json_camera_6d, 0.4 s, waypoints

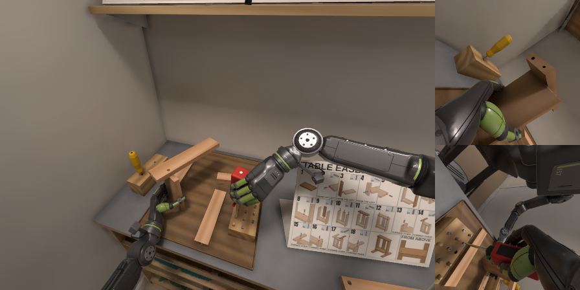R 71 136 518, -58 34 74, -47 60 -65, 36, tips 15 22 124, 21 73 126, 4 72 125, -13 70 122, -27 69 109. L -158 174 676, 74 -49 47, 67 45 -58, 82, tips 15 1 124, 21 -104 125, 4 -89 126, -12 -93 122, -28 -101 104. Base. Head -13 38. Camera 635, 0 -79 -61
{"right": {"position": [0.071, 0.136, 0.518], "rotation": [0.665, 0.723, 0.189, -0.468, 0.600, -0.648], "gripper": 0.036, "thumb": [0.015, 0.022, 0.124], "index": [0.021, 0.073, 0.126], "middle": [0.004, 0.072, 0.125], "ring": [-0.013, 0.070, 0.122], "little": [-0.027, 0.069, 0.109]}, "left": {"position": [-0.158, 0.174, 0.676], "rotation": [-0.071, -0.746, -0.662, 0.674, 0.454, -0.583], "gripper": 0.082, "thumb": [0.015, 0.001, 0.124], "index": [0.021, -0.104, 0.125], "middle": [0.004, -0.089, 0.126], "ring": [-0.012, -0.093, 0.122], "little": [-0.028, -0.101, 0.104]}, "base": [0.000, 0.000, 0.000], "head": [-0.222, 0.659]}

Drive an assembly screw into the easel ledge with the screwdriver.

{"right": {"position": [0.070, 0.134, 0.518], "rotation": [0.663, 0.724, 0.191, -0.469, 0.601, -0.647], "gripper": 0.021, "thumb": [0.016, 0.062, 0.108], "index": [0.021, 0.052, 0.120], "middle": [0.005, 0.060, 0.122], "ring": [-0.012, 0.065, 0.120], "little": [-0.027, 0.067, 0.109]}, "left": {"position": [-0.158, 0.174, 0.676], "rotation": [-0.085, -0.744, -0.663, 0.673, 0.448, -0.589], "gripper": 0.067, "thumb": [0.014, -0.055, 0.115], "index": [0.020, -0.083, 0.129], "middle": [0.005, -0.077, 0.124], "ring": [-0.012, -0.084, 0.122], "little": [-0.029, -0.092, 0.108]}, "base": [0.000, 0.000, 0.000], "head": [-0.222, 0.659]}
